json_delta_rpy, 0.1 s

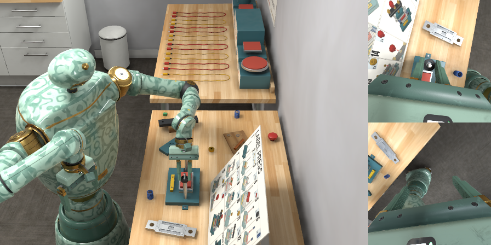R 359 -278 1143, 0 0 -100, 0 -100 0, 110. L 467 125 936, 26 -42 -87, -86 -51 -2, 27. Base. Camera 1171 -887 2147, -45 65 -61, 84 55 -3

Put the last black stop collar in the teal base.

{"left": {"position": {"x": -0.2, "y": 0.0, "z": -13.9}, "grip": 0.00}}
